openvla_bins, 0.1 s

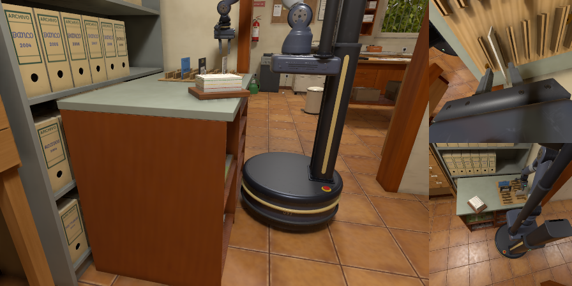R 60 -527 1424, 4 84 54, -98 -8 20, 36. Base. Camera 968, 1 -93 -38

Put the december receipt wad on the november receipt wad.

128 128 129 129 128 128 84 128 128 128
